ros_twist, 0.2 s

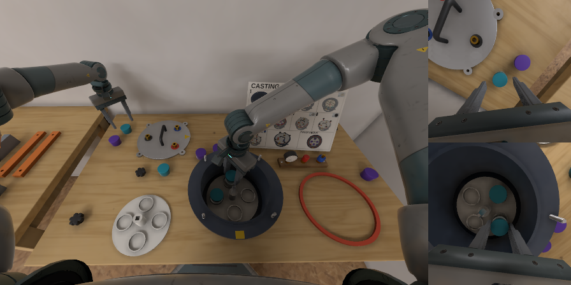R 429 -57 67, 0 0 -100, 78 62 0, 48. L 723 483 67, 0 0 -100, -70 71 0, 76. Base. Camera 134 4 605, 65 1 -76, 2 -100 0

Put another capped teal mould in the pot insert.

right_twist: {linear: {x: 0.000, y: 0.002, z: -0.015}, angular: {x: 0.00, y: 0.00, z: 0.00}}
right_gripper: {position: 0.038}
left_twist: {linear: {x: 0.001, y: -0.001, z: -0.011}, angular: {x: 0.00, y: 0.00, z: 0.00}}
left_gripper: {position: 0.076}
cmd_vel: {linear: {x: 0.000, y: 0.000}, angular: {z: 0.00}}
